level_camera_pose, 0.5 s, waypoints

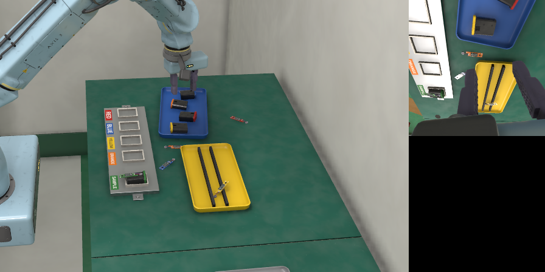R -37 817 1509, 0 100 0, 90 0 44, 41. Camera 960, 2 53 84, 100 -4 0
R491704627500600500590500544041

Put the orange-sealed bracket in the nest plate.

R493719653501600500519500598041
